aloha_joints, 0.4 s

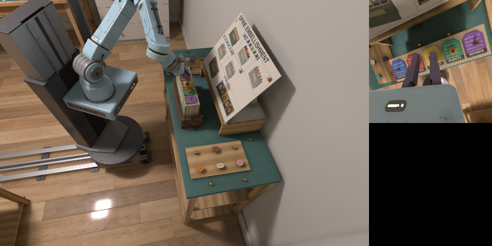R joints -66 50 -96 126 -61 -78 -69, 539 61 1004, 61 20 -77, 31 -95 0, 22. Torso joints 458. Base. Camera 708 -609 1670, -14 54 -83, 95 30 4
[-1.153, 0.878, -1.672, 2.206, -1.073, -1.359, -1.201, 0.30, 0.458, 0.000, 0.000, 0.000]

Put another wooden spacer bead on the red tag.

[-1.371, 0.936, -1.716, 2.142, -1.142, -1.263, -0.971, 0.36, 0.458, 0.000, 0.000, 0.000]
